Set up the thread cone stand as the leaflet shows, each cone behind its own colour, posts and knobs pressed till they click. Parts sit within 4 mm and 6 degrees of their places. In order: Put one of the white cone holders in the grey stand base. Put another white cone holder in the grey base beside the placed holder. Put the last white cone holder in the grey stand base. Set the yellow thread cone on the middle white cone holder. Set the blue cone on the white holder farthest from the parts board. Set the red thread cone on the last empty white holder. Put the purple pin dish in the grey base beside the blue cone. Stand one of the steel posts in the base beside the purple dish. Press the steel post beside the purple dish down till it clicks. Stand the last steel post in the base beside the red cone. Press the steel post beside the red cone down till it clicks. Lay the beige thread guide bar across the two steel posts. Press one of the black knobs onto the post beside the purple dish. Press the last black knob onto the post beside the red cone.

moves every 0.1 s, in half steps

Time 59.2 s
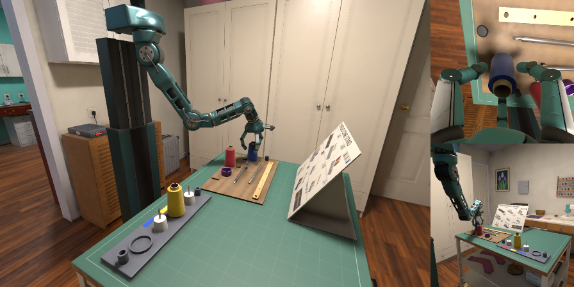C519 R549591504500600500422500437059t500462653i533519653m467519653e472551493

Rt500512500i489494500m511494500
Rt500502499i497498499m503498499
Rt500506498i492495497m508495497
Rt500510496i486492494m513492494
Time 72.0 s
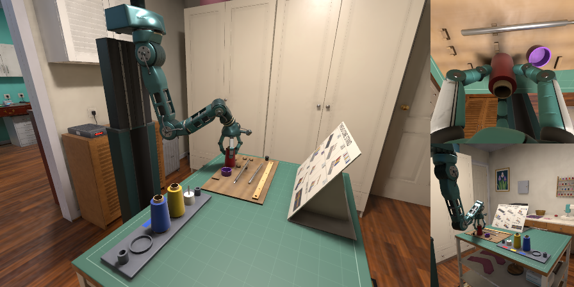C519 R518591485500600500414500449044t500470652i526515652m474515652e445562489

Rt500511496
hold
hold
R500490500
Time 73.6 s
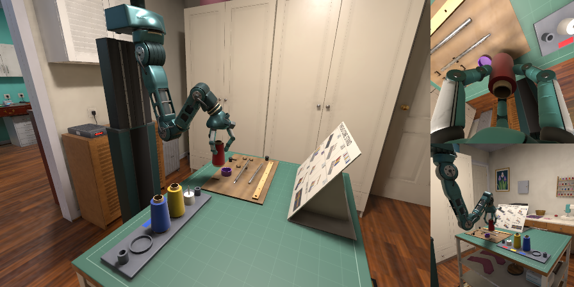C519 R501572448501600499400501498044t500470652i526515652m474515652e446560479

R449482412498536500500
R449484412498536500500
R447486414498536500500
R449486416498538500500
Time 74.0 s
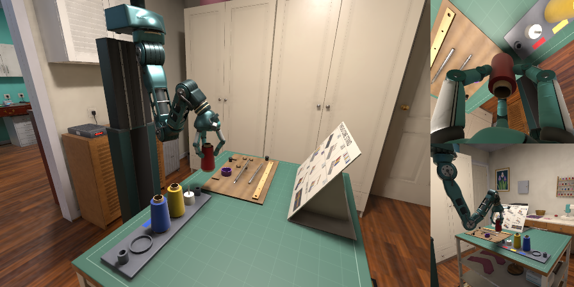C519 R492569432502600498402502521044t500470652i526515652m474515652e444559472

R449488418500538502500
R451490418502536502500
R453492424502534502500
R459498436500528502500
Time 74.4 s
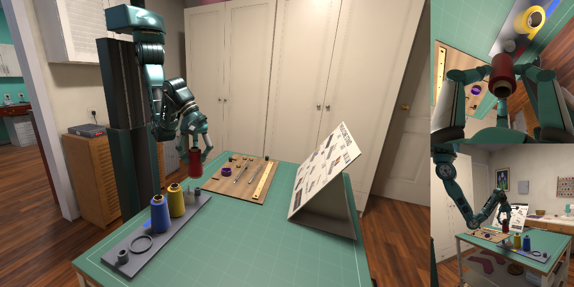C519 R481567415501600500411501546044t500470652i526515652m474515652e443557464

R466504451500522502500
R479508471500514500500
R491508486500508500500
R496506496
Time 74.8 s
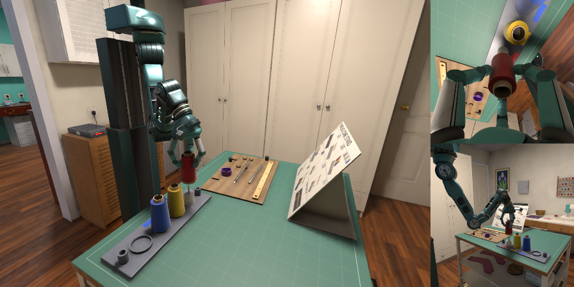C519 R476569408500600500417500556044t500470652i526515652m474515652e441556461

hold
R500500500
R500500500
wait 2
R500500500
Ri486491494m515490493
hold
Ri486491494m515490493
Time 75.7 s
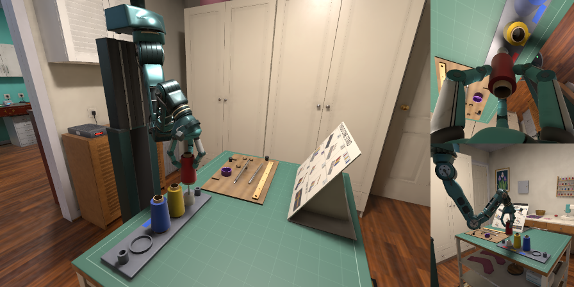C519 R476569407500600500417500556044t500470652i526515652m474515652e441556461

R500504500i486491494m514490493
R500522500i486491494m514490493
R498544500i486491494m514490493
R498560500i486491494m514490493
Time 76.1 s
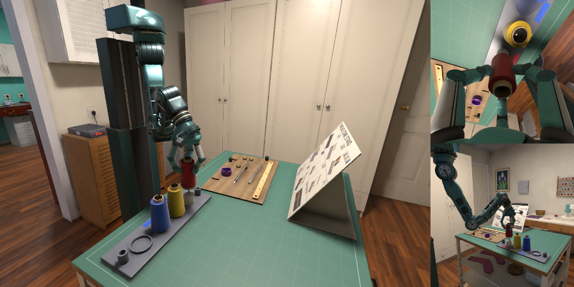C519 R476575407500600500417500556044t500470652i526515652m474515652e440558464

R498564500i486491494m514490494
R500562500i486491494m514490494
R500554500i486491494m514490494
R500540500i486491494m514490494
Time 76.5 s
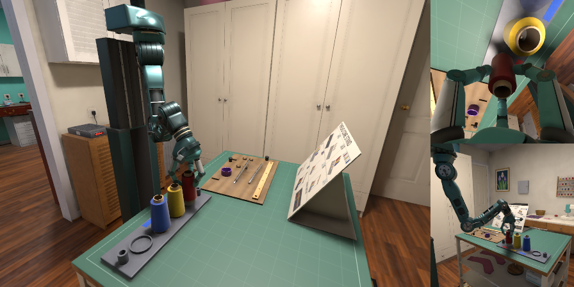C519 R475588407500600500417500556044t500470652i526515652m474515652e437560470

R500526500i486491494m514490494
R500514500i486491494m514490494
Ri486491494m514490494
Ri486491494m514490494
Ri486491494m514490494
Rt500508498i489493496m511492496
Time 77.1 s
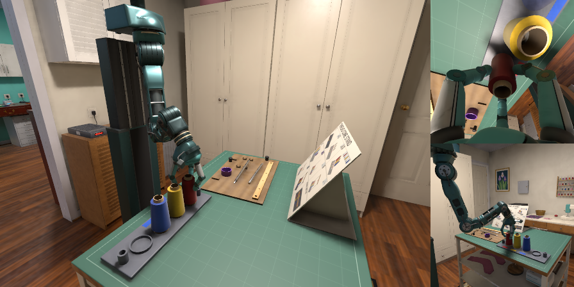C519 R475590407500600500417500556044t500470652i526515652m474515652e436561472

Rt500503499i496498499m504497499
Rt500499500i501500500m499500500
Rt500499500i501501500
Rt500498500i501501500m499501500
Rt500498500i502501500m498501500
Rt500495500i505503500m496503500
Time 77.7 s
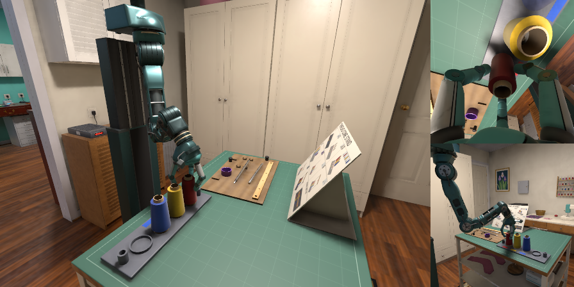C519 R475590407500600500417500556050t500467652i529517652m471517652e436561472

Rt500495500m495503500
hold
Rt500498500m498501500
R500498500
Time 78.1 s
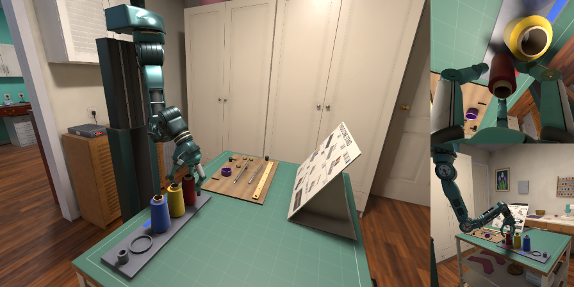C519 R475590407500600500417500556059t500462652i533519652m467519652e436561472

R500488500
R500476500
R500454502t500499500
R500436504
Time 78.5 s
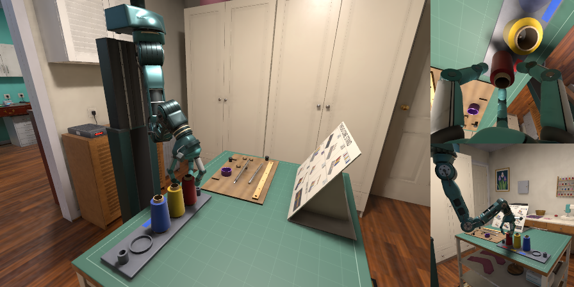C519 R475583407500600500417500556060t500462652i533519652m467519652e437560470

R502424512500498500500
R505426522502494500500t500499500i501501500m499501500
R519442537502488500500
R534464551502482502500
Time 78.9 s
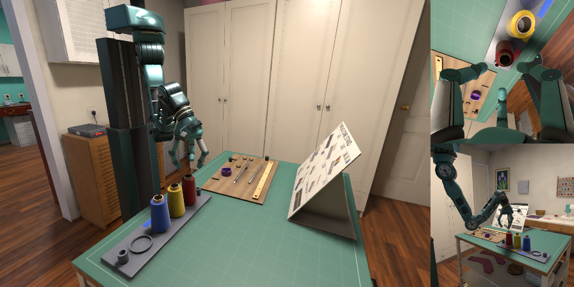C519 R477571412500600500415500552061t500461652i534519652m466519652e441558465

R549486568502474502500
R557502576502468502500
R559514580502464500500
R559518580502464500500
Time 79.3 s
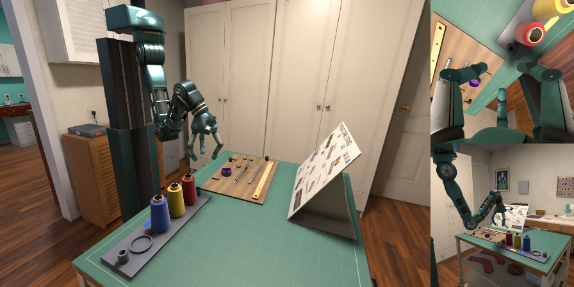C519 R490571429499600501404499530062t500461652i534520652m466520652e444559470

R557526578502464500500
R557530574500464500500
R557538574500464498500
R555542574500464498500
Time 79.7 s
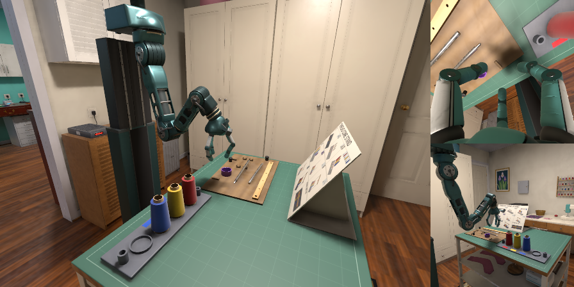C519 R500576443498600500400498507062t500461652i534520652m466520652e445560477

R549546576502464498500
R545546576502464498500
R535544567500470498500
R524540555500476496500
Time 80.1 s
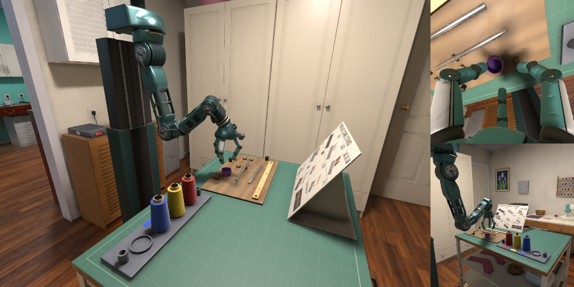C519 R511587460499600500402499480062t500461652i534520652m466520652e444562483

R515530537500486498500
R507520520500492498500
R504510508
hold
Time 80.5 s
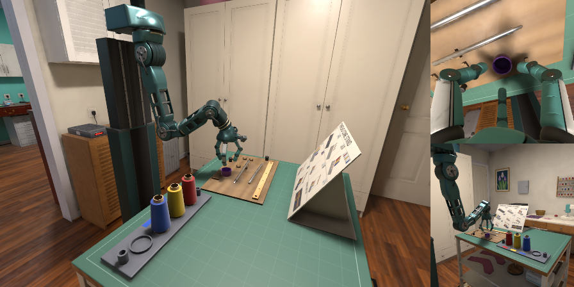C519 R512591464500600499403500474062t500461652i534520652m466520652e442562486

R500500500502500500500
R498500500
hold
hold
hold
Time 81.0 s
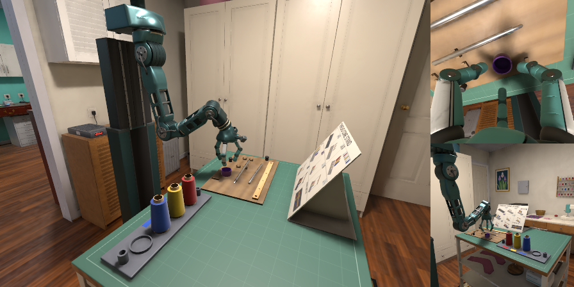C519 R512591464500600500403500474062t500461652i534520652m466520652e442562485

R500518500
R500538500
R498550500
R500550500
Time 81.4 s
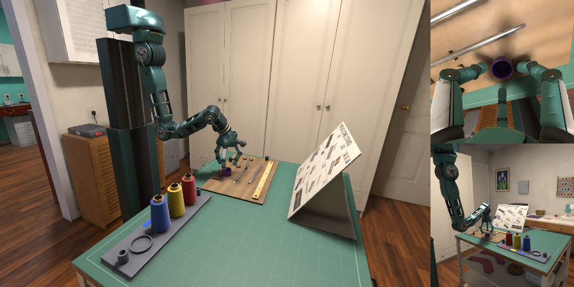C519 R512597464500600500403500474062t500461652i534520652m466520652e440563487

R500542500
R500528500
R500514500
hold
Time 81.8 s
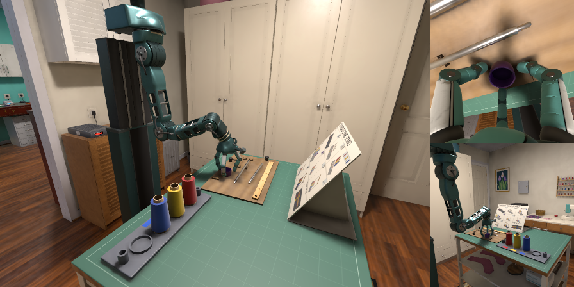C519 R512604464500600500403500474062t500461652i534520652m466520652e438563488

hold
Rt500502500i498499500m502499500
Rt500508500i493496500m507496500
Rt500511500i490494500m510494500
Rt500511500i490494500m510494500
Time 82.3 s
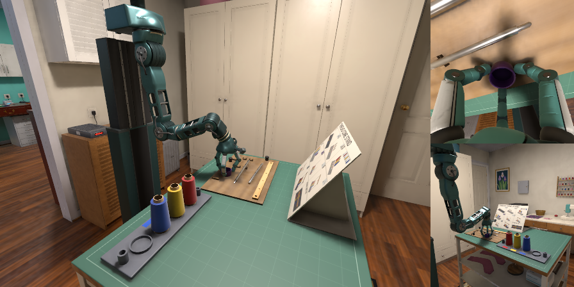C519 R512604464500600500403500474050t500467652i529517652m471517652e438563488

Rt500503499i496497499m504498499
Rt500506497i490495496m509495496
Rt500511495i484491493m515491493
Rt500512496i484491493
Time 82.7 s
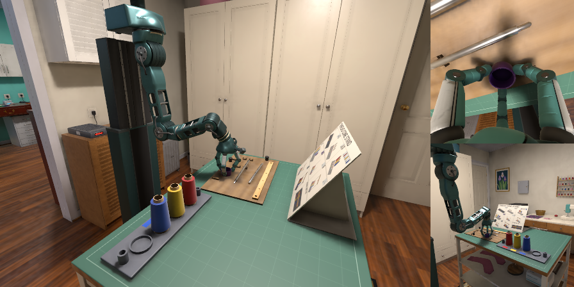C519 R512604464500600500403500475044t500470652i526515652m474515652e438563488

hold
hold
R500492498
R502482492
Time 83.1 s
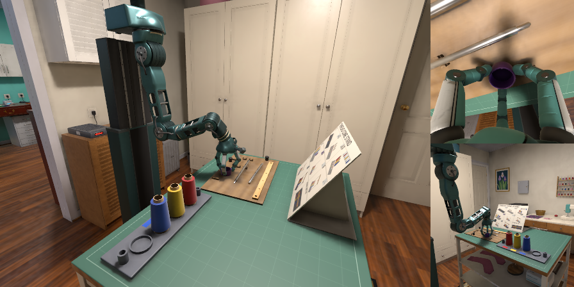C519 R512603463500600500403500475044t500470652i526515652m474515652e438563487

R503474474500504500500
R502472454500508500500
R501474430498512500500
R500476412498514500500
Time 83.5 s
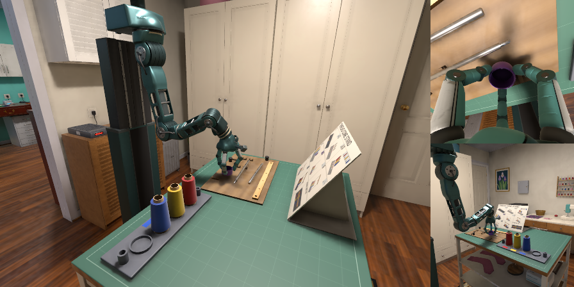C519 R512597452500600500402500481044t500470652i526515652m474515652e442562484

R492480400498516502500
R488482395498518500500
R480484397498518500500
R474482397498516500500
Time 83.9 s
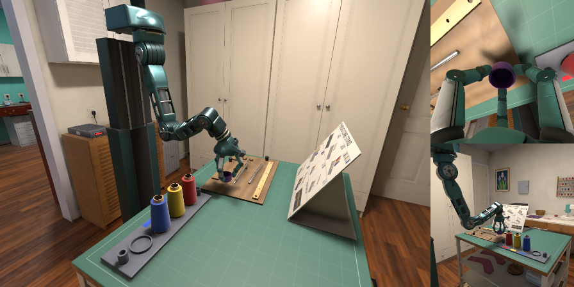C519 R510594433500600499400500492044t500470652i526515652m474515652e447559474

R468480399498516500500
R464480400498516500500
R462484402498516500500
R464488400500516500500
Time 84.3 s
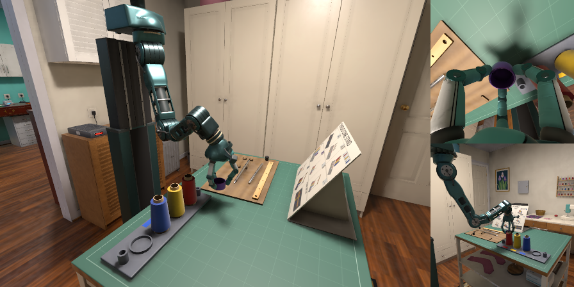C519 R501590410500600499400500505044t500470652i526515652m474515652e448556464

R464492400500516500500
R464496400500516500500
R462498400500516502500
R458498400500516502500
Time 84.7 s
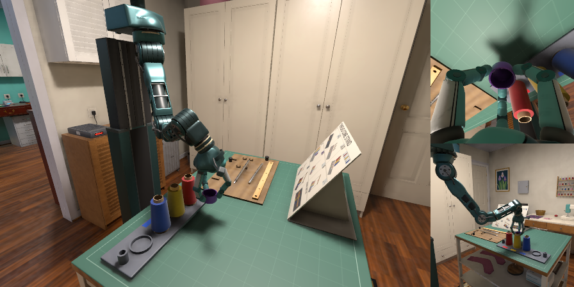C519 R493589389500600500401500516044t500470652i526515652m474515652e448550451

R452498404500516500500
R446496408500518500500
R439494414500518500500
R435492417500516500500
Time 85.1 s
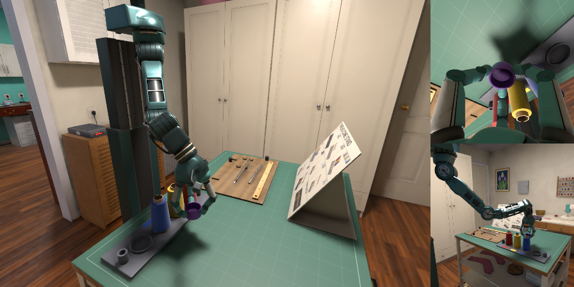C519 R483589372500600501404499527044t500470652i526515652m474515652e445541438

R429490421500516500500
R423488425502518502500i486490494m514491494
R419490435502518502500i486490494m513491494
R418492449500516500500i486490494m513491494
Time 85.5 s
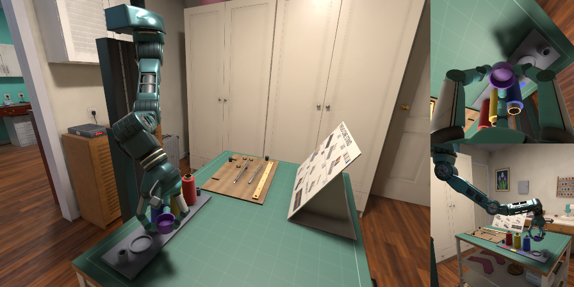C519 R465587355499600503409498540044t500470652i526515652m474515651e439531427

R421500473498512500500i486490494m513491494
R428508495496508500500i486490494m513491495
R443518520i486490494m513491495
R459526532498502500500i486490494m513491495
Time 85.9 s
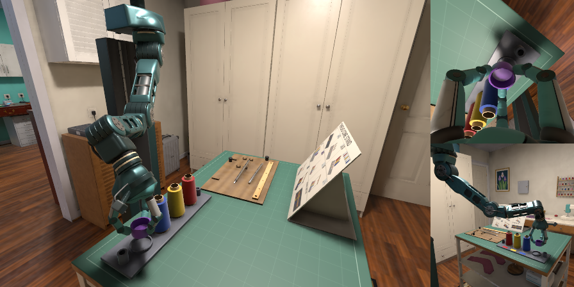C519 R451589355500600501411499545044t500470652i526515652m474515652e432533427

R477524527i486490494m513491495
R489518516498500500500i486490494m513490494
R496510506i486490494m513490494
R498506502i486490494m513490494
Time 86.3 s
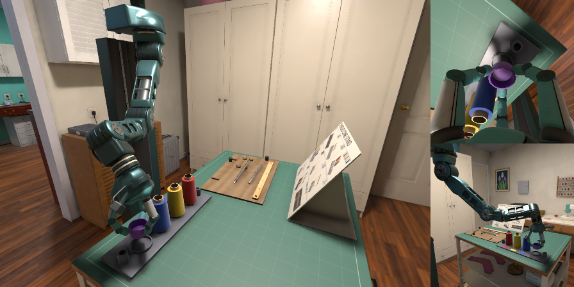C519 R449592358500600500411500545044t500470652i526515652m474515652e430538432

Ri486490494m513490495
Ri486490494m513490495
Ri486490494m513490495
Ri486490494m513490494
Ri486490494m513490494
Ri486490494m513490494
